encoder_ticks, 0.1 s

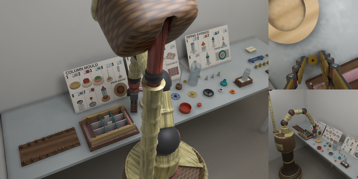R joints 39 41 39 73 0 26 -80, 499 -376 25, 0 0 -100, -65 76 0, 35. Torso joints 423. Base. Camera -242 515 1317, 46 -55 -69, -77 -64 0
2489,2518,2496,2878,2048,2344,1142,35,423,0,0,2048

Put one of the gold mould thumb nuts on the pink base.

2490,2520,2496,2876,2053,2343,1136,35,423,0,0,2048
